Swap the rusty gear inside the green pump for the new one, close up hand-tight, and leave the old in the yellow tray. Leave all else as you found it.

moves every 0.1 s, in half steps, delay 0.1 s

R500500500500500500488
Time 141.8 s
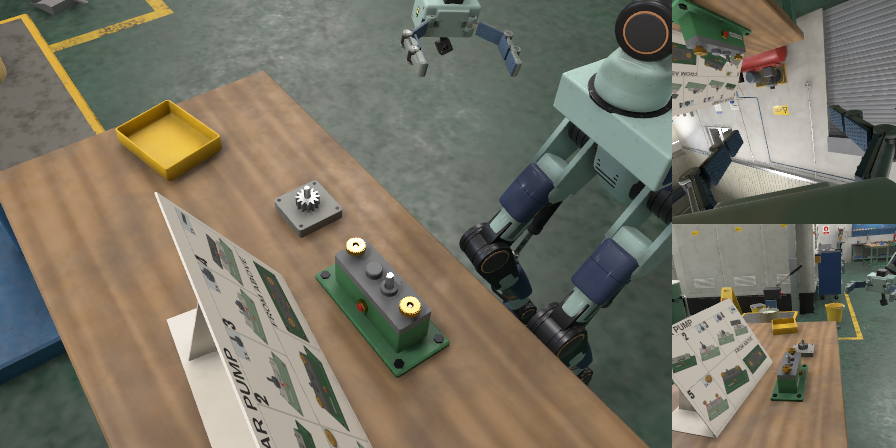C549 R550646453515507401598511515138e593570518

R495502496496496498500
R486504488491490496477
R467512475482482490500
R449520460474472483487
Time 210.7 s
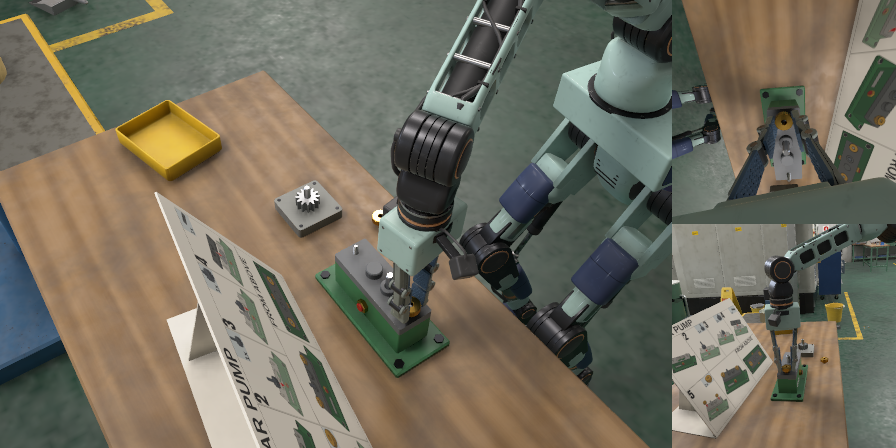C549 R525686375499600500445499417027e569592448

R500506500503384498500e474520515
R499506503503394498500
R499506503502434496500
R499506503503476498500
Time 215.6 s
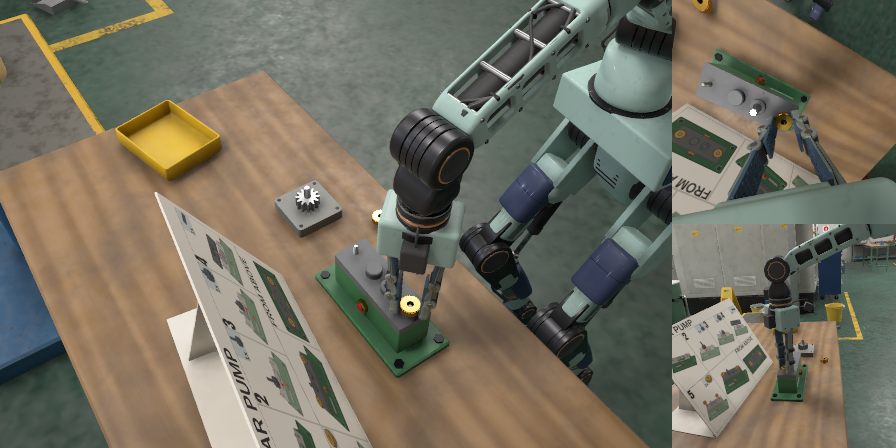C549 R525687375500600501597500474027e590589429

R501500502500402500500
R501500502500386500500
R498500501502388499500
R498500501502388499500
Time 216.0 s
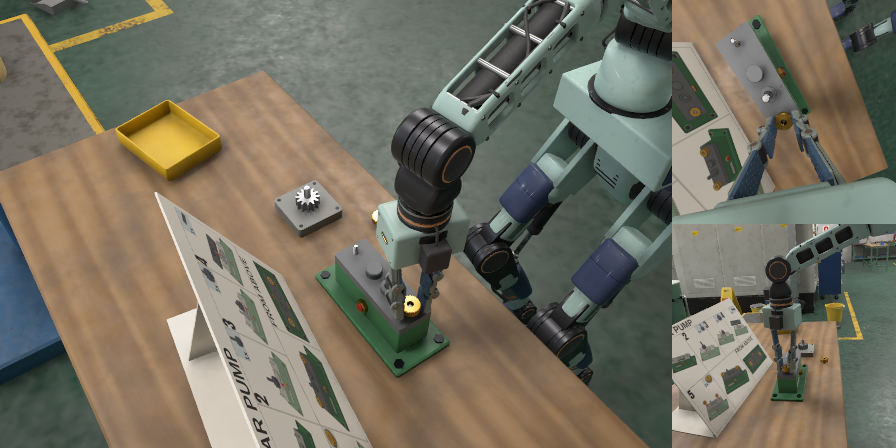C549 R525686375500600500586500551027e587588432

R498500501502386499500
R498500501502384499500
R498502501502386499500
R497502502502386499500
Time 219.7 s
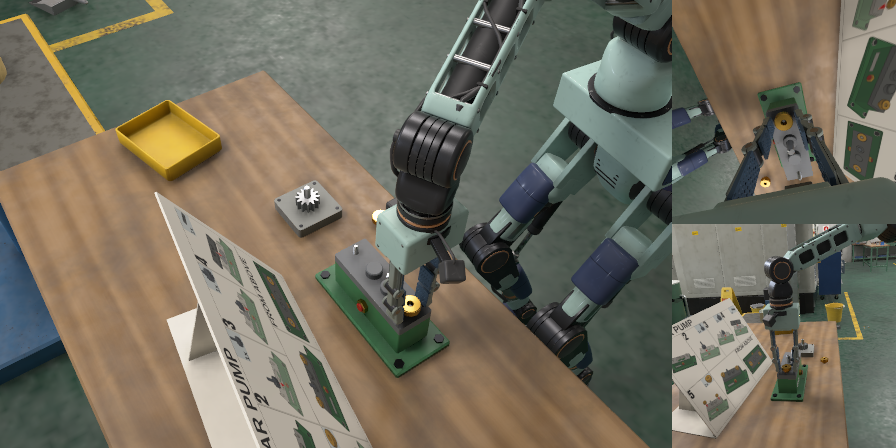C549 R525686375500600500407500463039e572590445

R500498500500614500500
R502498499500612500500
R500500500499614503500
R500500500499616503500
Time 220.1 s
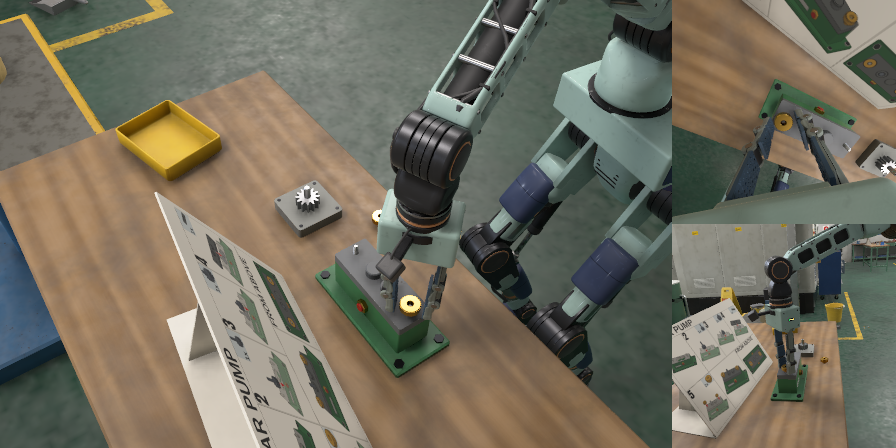C549 R525686375500600500412500547039e577589442

R500498500498616501500
R499498498498614501500
R500500500500612500500
R502500499500614500500e512500488
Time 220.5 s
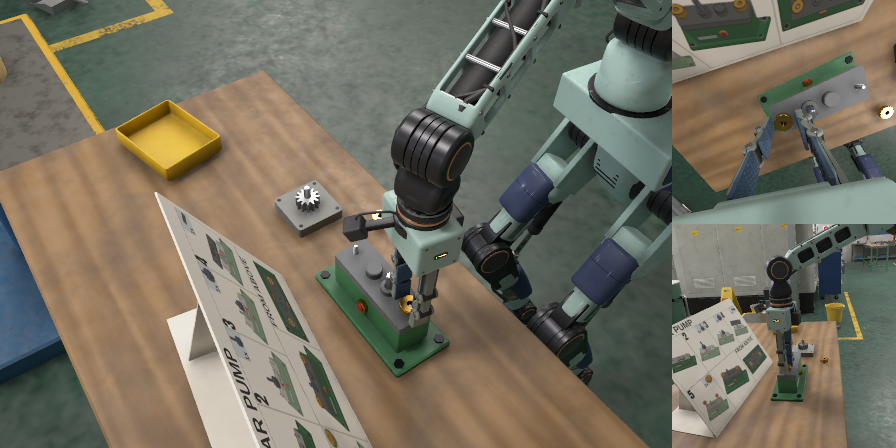C549 R525686375500600501480499598039e581588438

R500500500498614501500
R498500501498612501500
R502500499498614501500
R502500499500614500500
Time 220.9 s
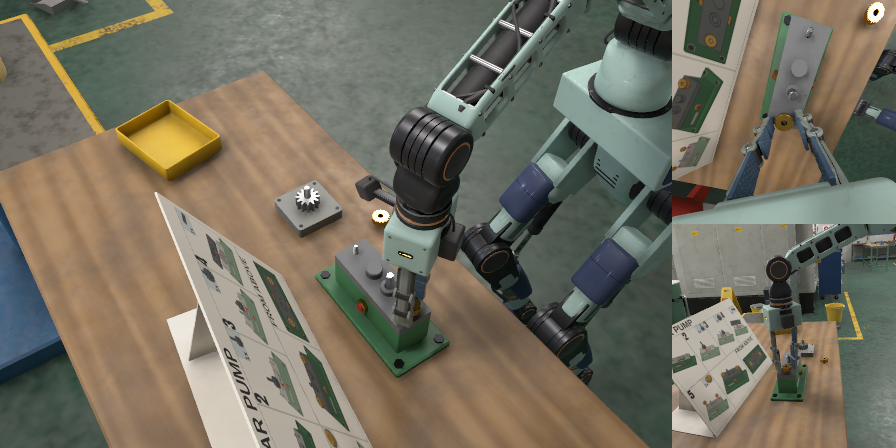C549 R525686375500600500561500579039e584587435

R500500500500616500500
R499500498500614500500
R500500500500614500500
R500500500500606500462
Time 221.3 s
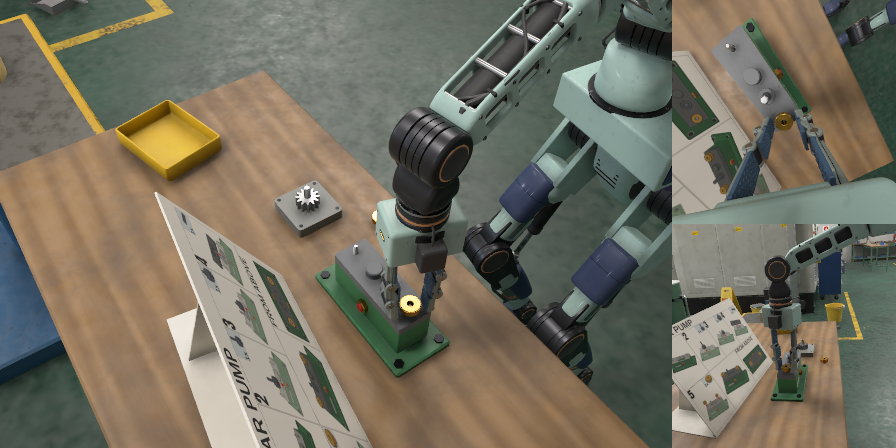C549 R525686375500600500600500503039e588588430

R500500500501566502500
R500500500501522502500
hold
hold
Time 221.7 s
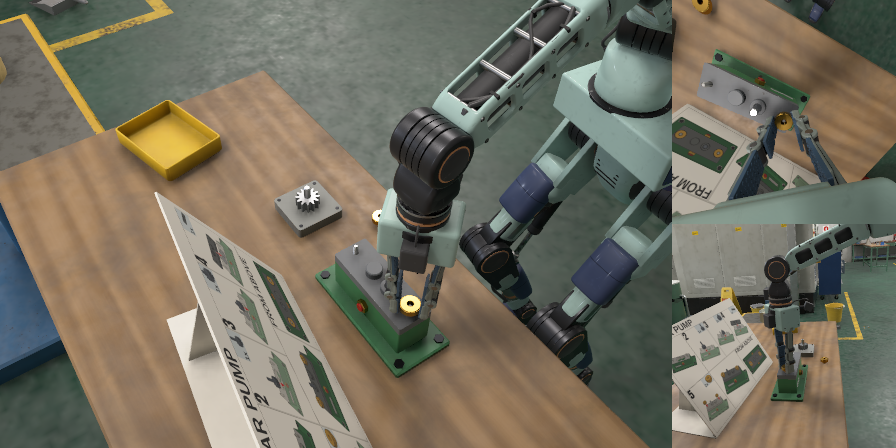C549 R525686375500600501596500473028e590589429

hold
hold
hold
R500500500500452500500
R500500500500402500500
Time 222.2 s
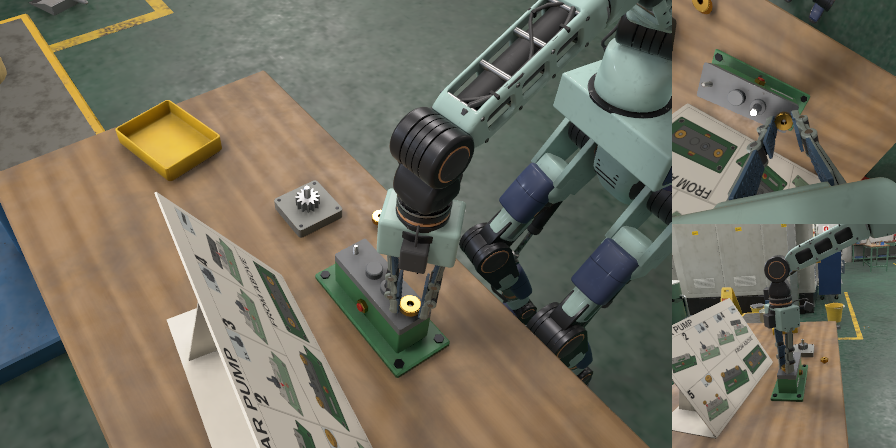C549 R525686375500600501598500479027e589588430

R500500500500386500500
R498500501500388500500
R498500501502388499500
R498500501502384499500
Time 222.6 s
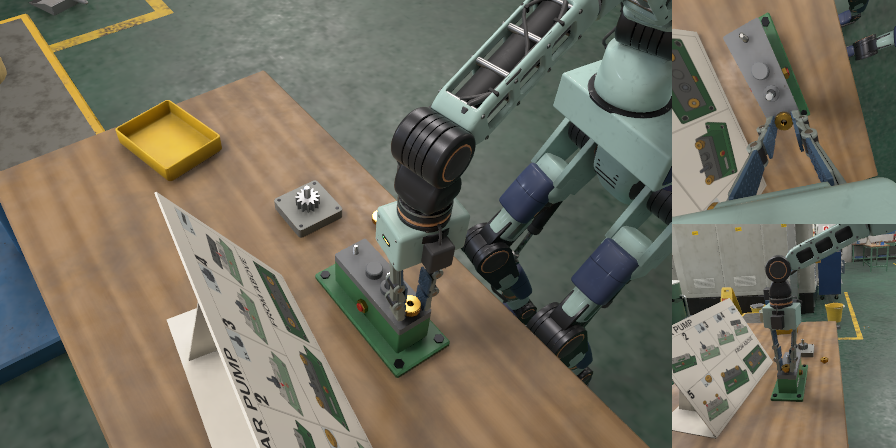C549 R525686375500600500580500560027e585588434

R498502501502386499500
R498502501502386499500
R498502501502386499500
R498502501502386499500
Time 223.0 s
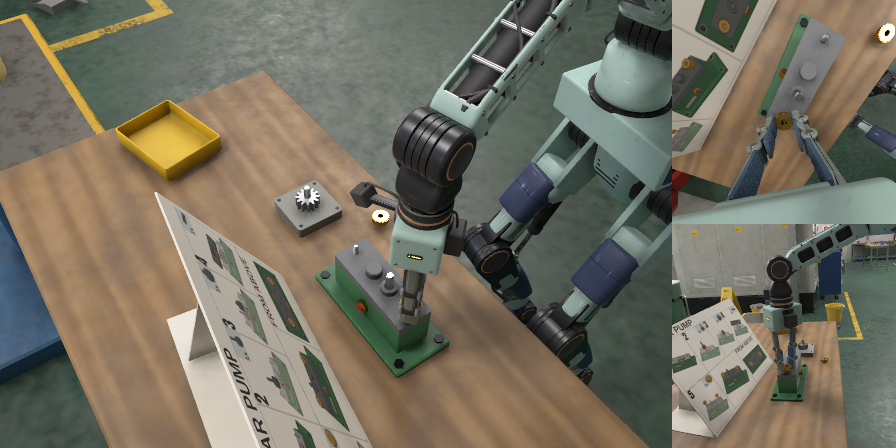C549 R525686375500600500505500600027e582587438

R498502501503386498500
R497502499503386498500
R497502499503386501500
R498502501501386502500
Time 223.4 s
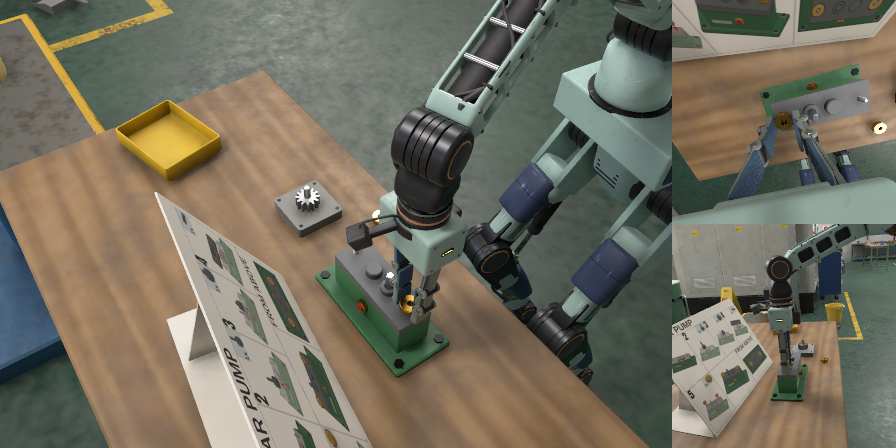C549 R525686375500600500427500569027e577588441

R497502499502384499500e477508520
R497504499502384499500
R498504501502386499500
R498504501502388499500
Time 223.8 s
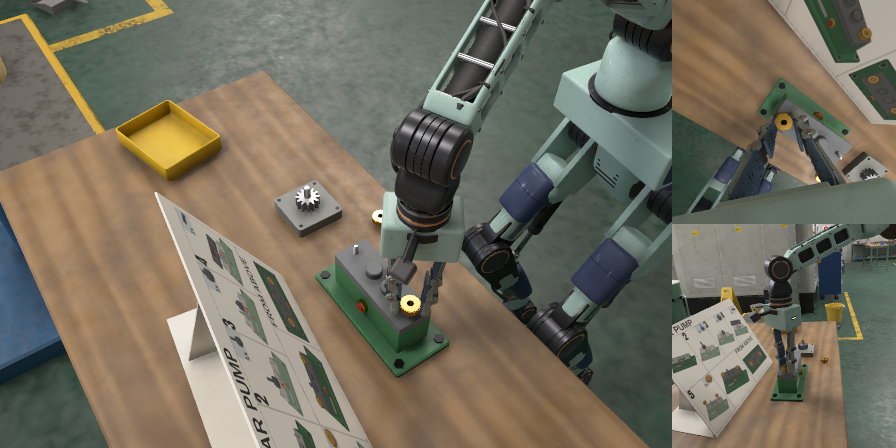C549 R525686375500600500401500488027e573590445

R500504500502384499500
R500504500502384499500
R500504500503386498500
R498504501503386498500
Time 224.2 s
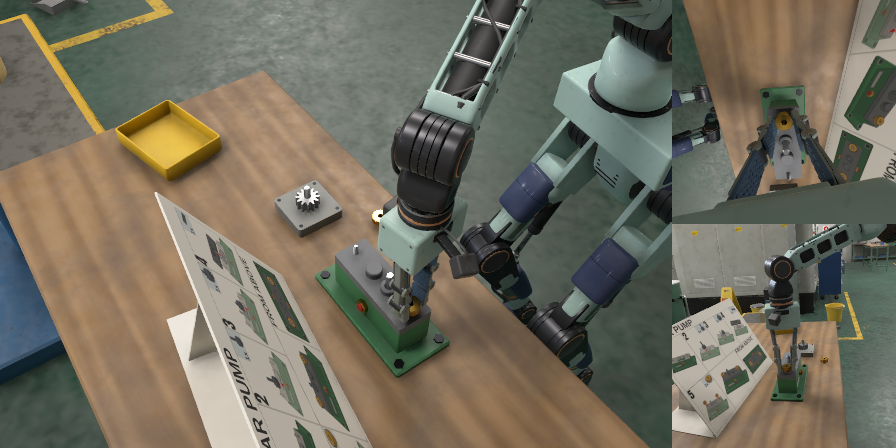C549 R525686375499600500445499416027e569592448

R498504501502386496500
R499506503503394498500
R501506502503434498500
R499506503502476499500e490512503
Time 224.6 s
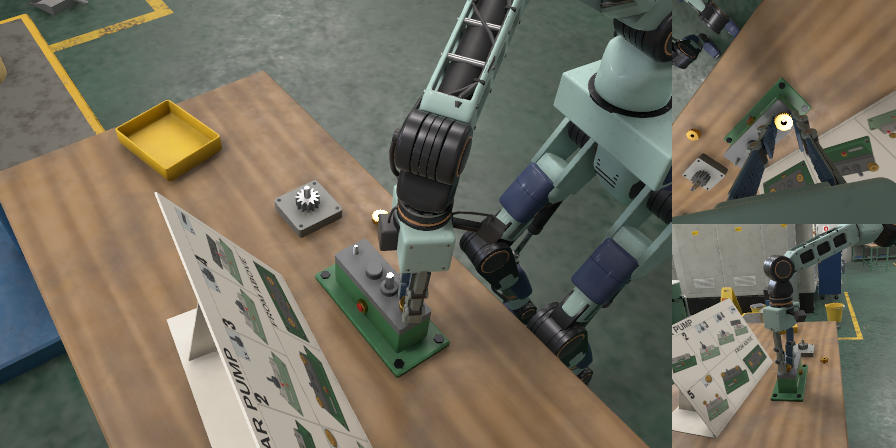C549 R525685375500600499522500402027e566594451

hold
hold
R500500500500500500500
hold
hold
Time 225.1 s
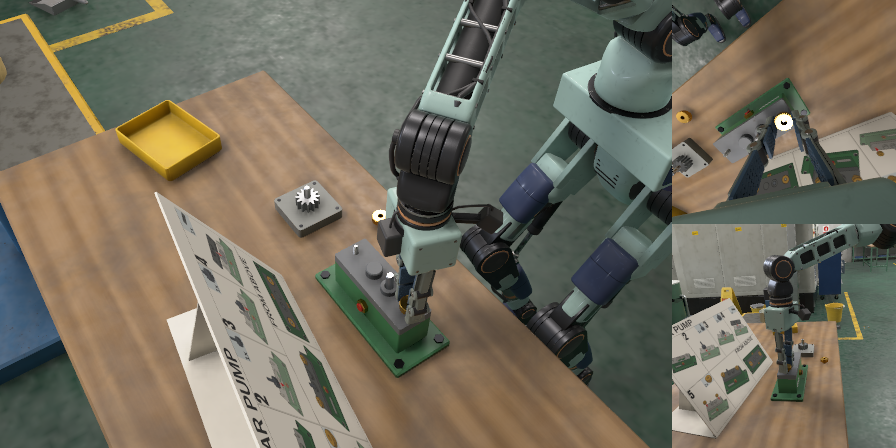C549 R525685375500600499527499404027e565595451

hold
R500500500500500500511
hold
hold
hold
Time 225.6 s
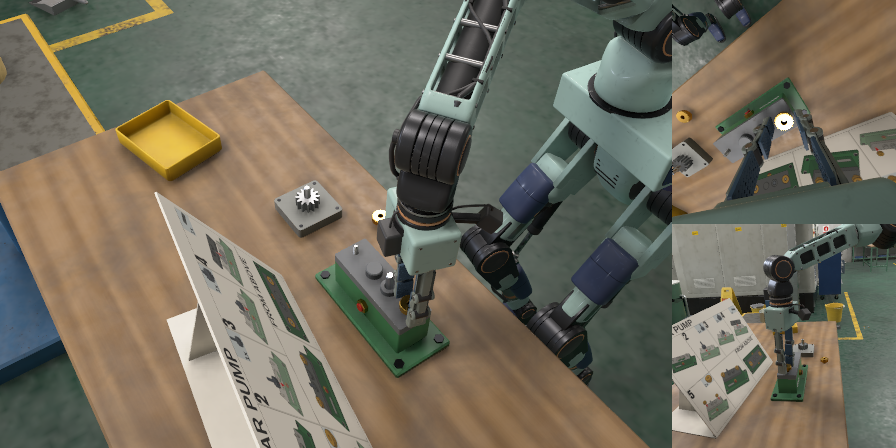C549 R525685375500600499527499404039e565595451

R500500500500504500500
R500502500502542499500
R501504502500586500500
R501504502499608503500
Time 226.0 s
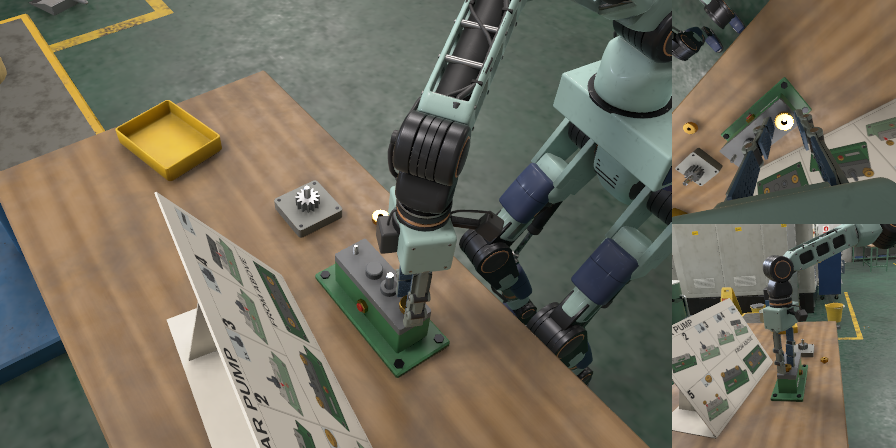C549 R525686375500600500495500400039e567594450

R501500502499614503500
R500498500498616501500
R499498498498614501500
R500500500500614500500
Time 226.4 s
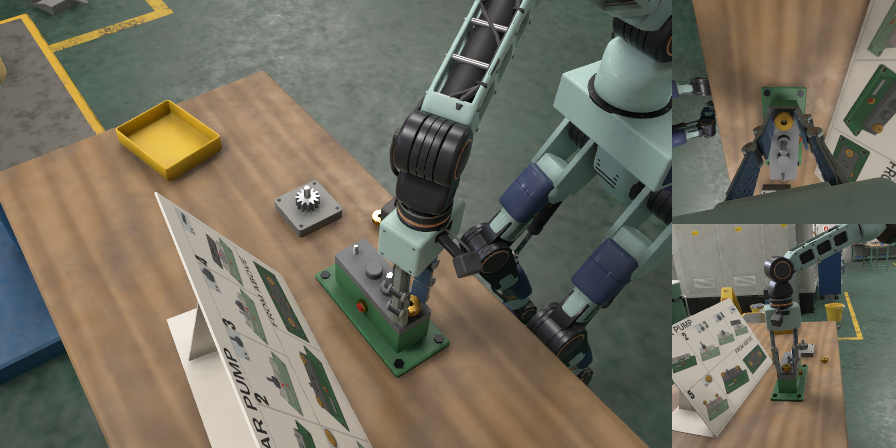C549 R525686375500600500420500440039e571591447

R500500500500614500500
R500500500498614501500
R502498499499612503500
R500500500499614503500
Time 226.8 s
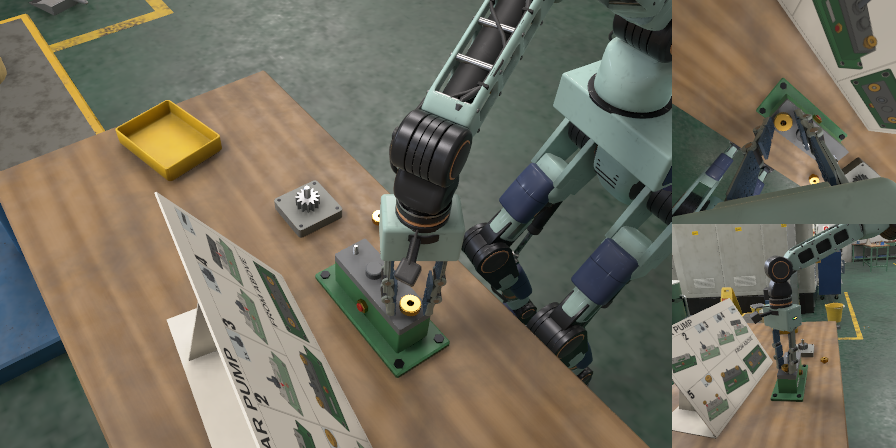C549 R525686375500600500403500522039e576589443

R499500498498616501500
R500498500498616501500
R500498500500612500500
R502500499500612500500
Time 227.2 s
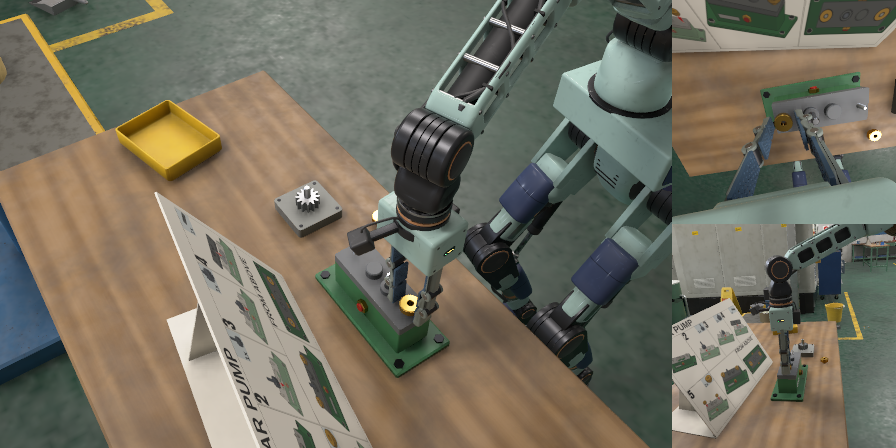C549 R525686375500600500455500589039e580588439

R500500500498614501500e513498487
R500500500498616501500
R500500500500612500500
R500500500500612500500
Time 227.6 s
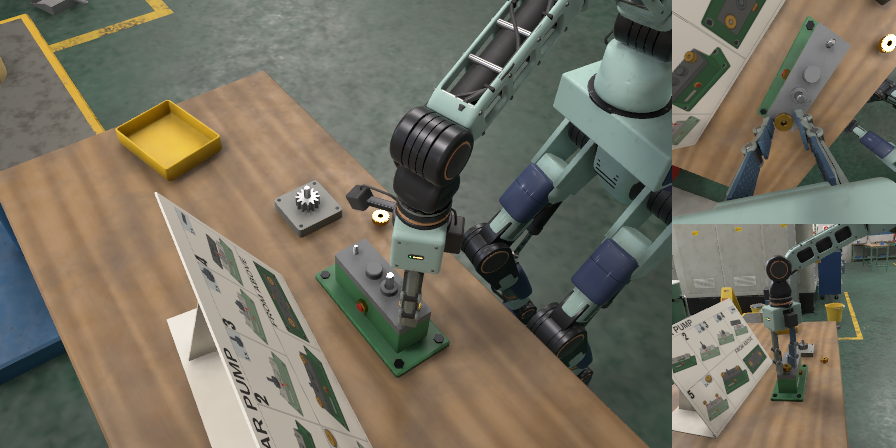C549 R525686375500600500539500592039e583588436

R500500500501614502500
R500500500499614503500
R502500499498616501500
R500500500498614501500
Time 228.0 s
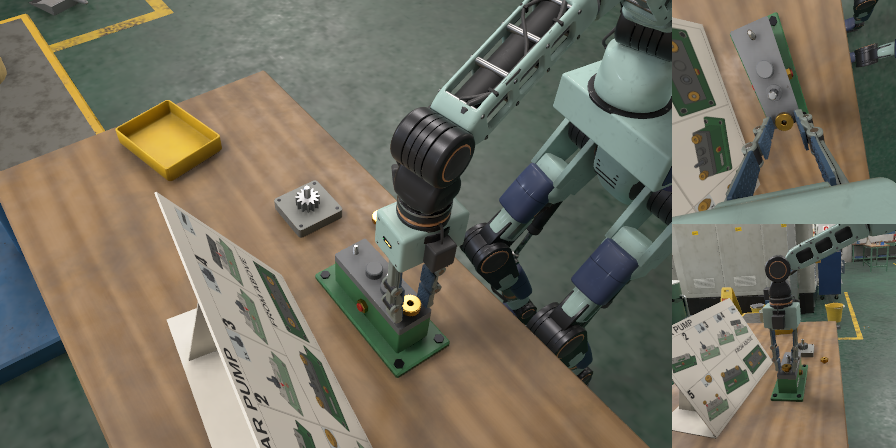C549 R525686375500600500596500529039e588588432

R500500500500610500462
R499500498500572500500
R500498500500528500500
hold
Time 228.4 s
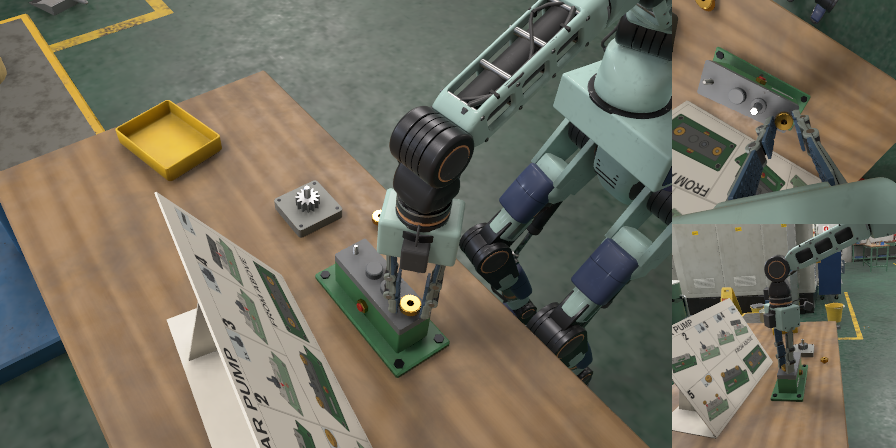C549 R525686375500600500597500474028e590589429

hold
hold
hold
hold
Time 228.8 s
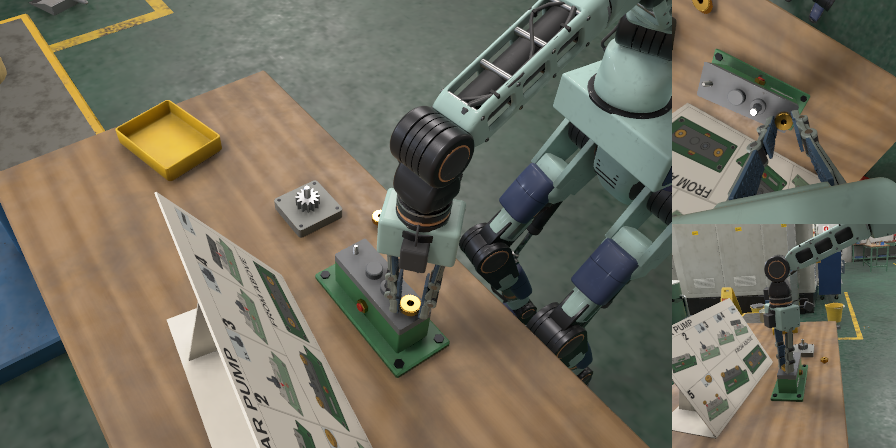C549 R525686375500600500597500474027e590589429

R501500502500452500500
R501500502500404500500
R501498502502386499500
R499498503502384499500
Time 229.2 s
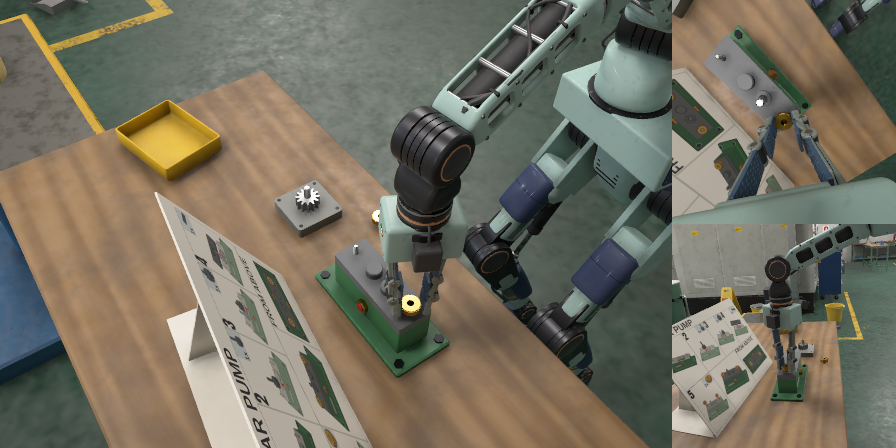C549 R525686375500600500595500530027e588588431

R499498503502384499500
R498498501502384499500
R498498501502384499500
R497498502502384499500
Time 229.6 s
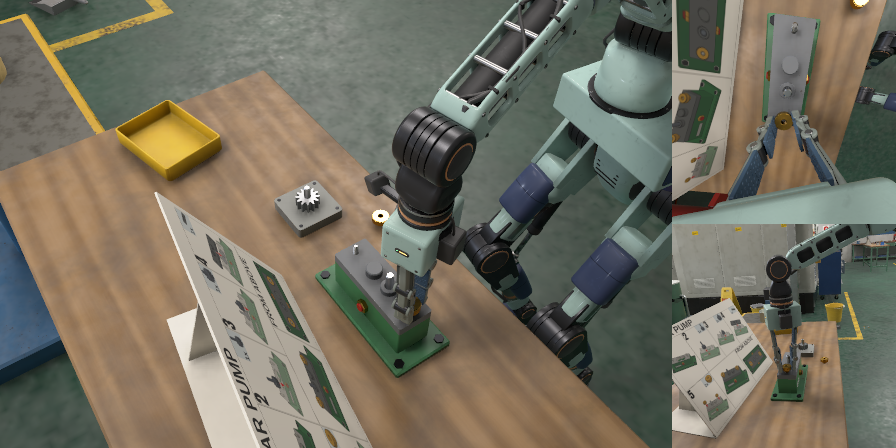C549 R525686375500600500538500593027e584587435

R497498502502386499500
R497498502502386499500
R496498500502386499500e474506520
R497498499503384501500
